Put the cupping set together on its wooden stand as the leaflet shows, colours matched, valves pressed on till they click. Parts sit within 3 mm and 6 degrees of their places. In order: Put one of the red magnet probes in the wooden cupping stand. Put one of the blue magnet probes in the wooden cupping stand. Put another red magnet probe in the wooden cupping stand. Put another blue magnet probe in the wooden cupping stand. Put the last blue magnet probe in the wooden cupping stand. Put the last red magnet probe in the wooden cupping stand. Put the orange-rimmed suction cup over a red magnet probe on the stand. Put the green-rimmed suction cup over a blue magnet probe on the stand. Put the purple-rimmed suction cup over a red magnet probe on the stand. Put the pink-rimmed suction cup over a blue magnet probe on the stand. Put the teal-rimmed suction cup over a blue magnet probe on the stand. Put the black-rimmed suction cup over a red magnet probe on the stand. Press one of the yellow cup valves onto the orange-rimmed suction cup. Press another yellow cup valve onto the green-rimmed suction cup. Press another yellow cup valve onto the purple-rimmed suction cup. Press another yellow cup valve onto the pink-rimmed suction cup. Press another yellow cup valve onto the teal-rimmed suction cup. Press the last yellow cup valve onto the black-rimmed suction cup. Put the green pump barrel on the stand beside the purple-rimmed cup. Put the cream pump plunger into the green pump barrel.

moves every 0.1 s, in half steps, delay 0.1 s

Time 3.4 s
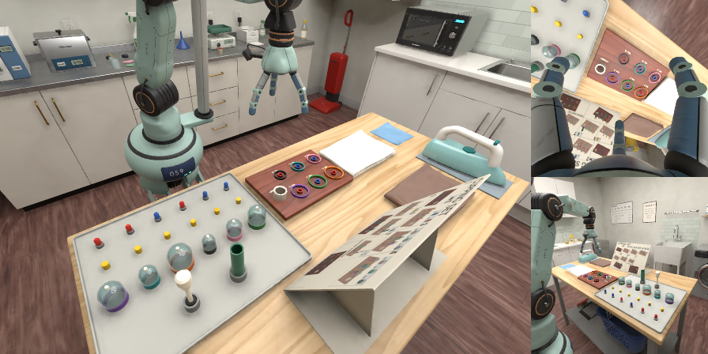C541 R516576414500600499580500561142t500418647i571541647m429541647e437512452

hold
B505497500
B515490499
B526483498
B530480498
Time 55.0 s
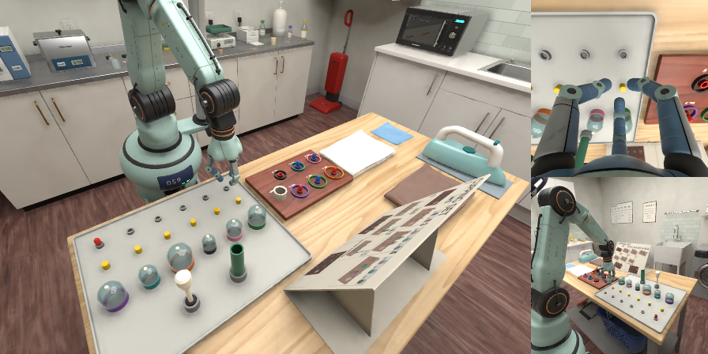C541 R478627391502600501599498512027t500478647i519511647m481511647e428510438

R409500443
R409500443
R409500443
R409500443
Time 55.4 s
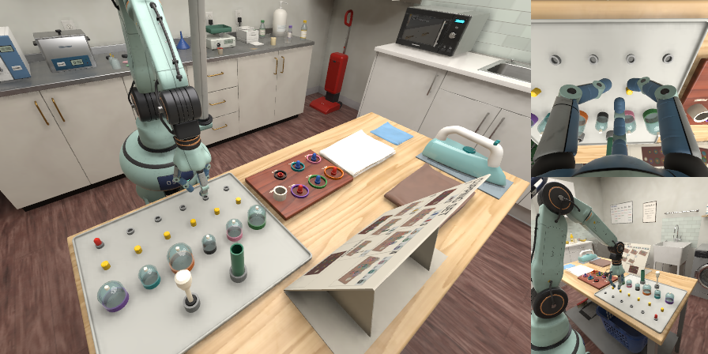C541 R458627379502600501599498512027t500478647i519511647m481511647e424509437

R410502440
R410502440
R409500443
R409500445
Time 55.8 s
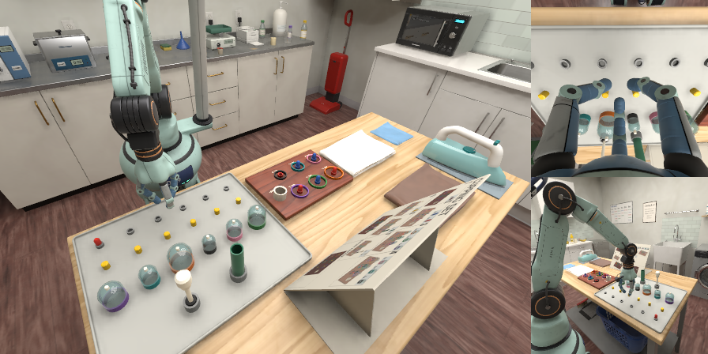C541 R438627367501600501599499512027t500478647i519511647m481511647e423510433

R409502443
R410504440
R411508442
R413518444
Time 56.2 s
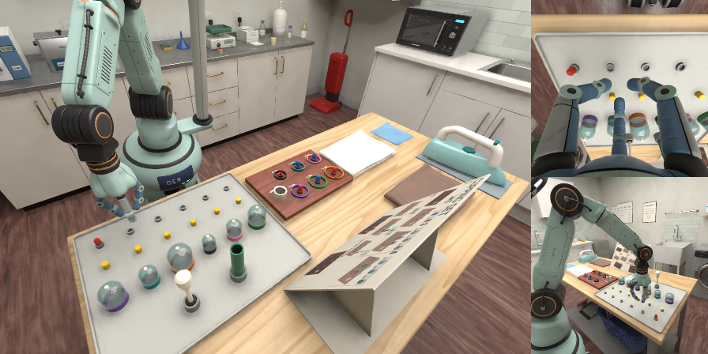C541 R419627355501600501599499512027t500478647i519511647m481511647e420513425

R422526449
R446532464
R471532480
R489522492
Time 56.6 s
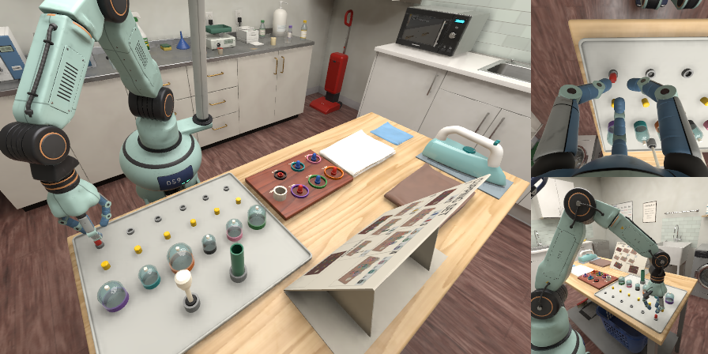C541 R402632346501600501599499512027t500478647i519511647m481511647e415517414

hold
hold
hold
R500516500
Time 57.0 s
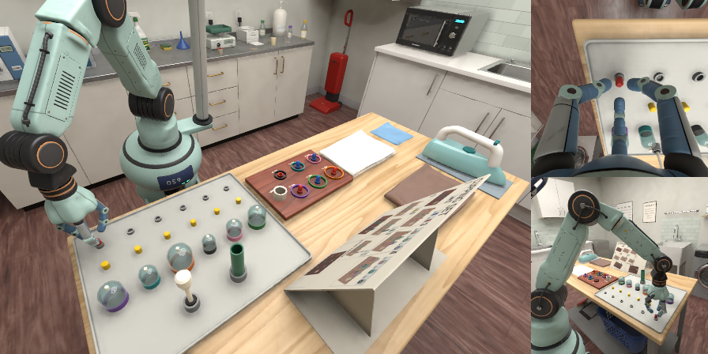C541 R401635345500600501599500512027t500478647i519511647m481511647e414519411

R500530500
R500532500
R500524500
R500514500
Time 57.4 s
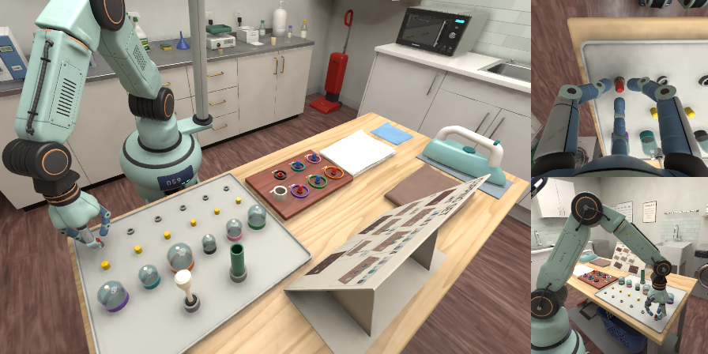C541 R401639344500600501599500512027t500478647i519511647m481511647e414520409

hold
hold
Rt500505500i495497500m504497500
hold
Rt500505500i495497500m505497500
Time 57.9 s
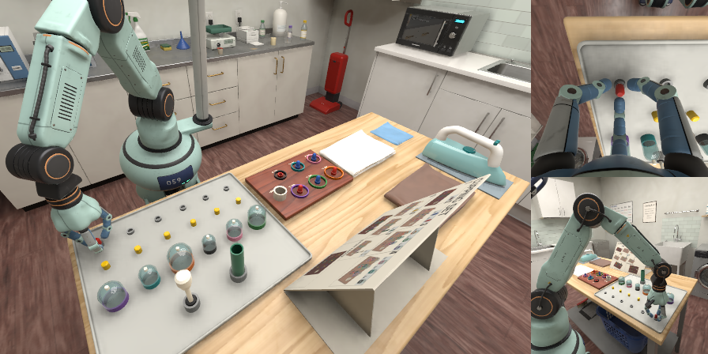C541 R401641344500600501599500512025t500479647i518510647m482511647e414521408

Rt500505500i495497500m505498500
Rt500505500i495497500m505498500
Rt500505500i495498500m505497500
Rt500503498i495497497m505497497
